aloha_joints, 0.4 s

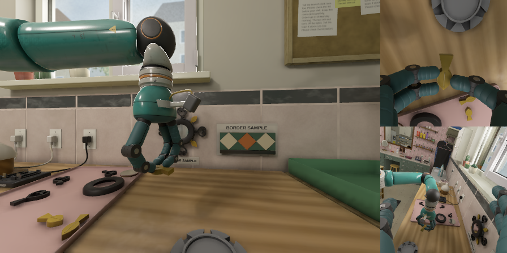R joints 80 60 15 92 130 -85 54, 427 -204 1362, 5 100 -7, 95 -2 32, 126, tips 0 -75 146, 12 74 147, -12 74 147. L joints 103 56 -66 114 -83 94 -119, 427 97 960, 1 -1 -100, -94 35 -1, 13, tips 0 17 130, 12 -13 131, -12 -13 130. Torso joints 431. Base. Head 6 0. Camera 192 10 1039, 99 11 0, 11 -99 0
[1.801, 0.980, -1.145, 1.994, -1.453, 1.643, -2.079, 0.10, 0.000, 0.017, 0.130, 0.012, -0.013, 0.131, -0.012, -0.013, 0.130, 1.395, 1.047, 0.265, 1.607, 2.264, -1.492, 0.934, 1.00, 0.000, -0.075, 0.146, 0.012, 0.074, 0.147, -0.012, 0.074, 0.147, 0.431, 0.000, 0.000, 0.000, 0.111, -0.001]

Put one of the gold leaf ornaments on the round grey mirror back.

[1.802, 0.898, -1.149, 1.981, -1.478, 1.642, -2.281, 0.00, 0.000, 0.012, 0.127, 0.012, -0.009, 0.129, -0.012, -0.009, 0.128, 1.395, 1.047, 0.265, 1.607, 2.264, -1.492, 0.934, 1.00, 0.000, -0.075, 0.146, 0.012, 0.074, 0.147, -0.012, 0.074, 0.147, 0.431, 0.000, 0.000, 0.000, 0.111, -0.001]
